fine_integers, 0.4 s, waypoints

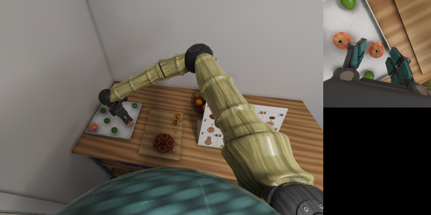R 700 95 86, 10 -24 -97, -92 -40 0, 61. Base. Head -13 50. Camera 126 -17 816, 63 -14 -76, -22 -98 0
69992,9514,8606,24906,-16391,3269,6107,0,0,0,-2198,8670

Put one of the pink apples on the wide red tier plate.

69964,9507,4032,24905,-16389,3264,6061,2,0,2,-2190,8668
